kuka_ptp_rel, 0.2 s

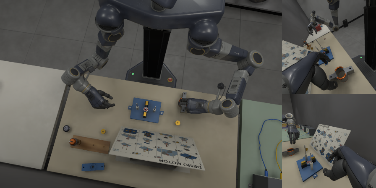R joints 59 27 -34 113 82 -100 -7, 394 -167 1030, -12 60 -79, 82 51 26, 15, tips 15 26 124, 15 68 125, 6 44 74, -10 40 66, -21 39 59. L joints 85 71 -85 105 117 -89 -61, 320 240 978, -18 -15 -97, -8 99 -13, 69, tips 15 -5 125, 24 -89 125, 6 -89 125, -10 -40 66, -21 -39 60. Torso joints 588. Base. Camera 603 33 2010, -27 -6 -96, -18 98 -1

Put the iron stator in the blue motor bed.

R: PTP_REL {A1 5.38, A2 -2.26, A3 3.52, A4 -1.77, A5 -0.34, A6 -1.33, A7 -5.28}
R: GRIP(15.2)
L: PTP_REL {A1 -1.80, A2 0.16, A3 -0.50, A4 2.19, A5 -2.19, A6 -1.55, A7 -4.22}
L: GRIP(69.6)
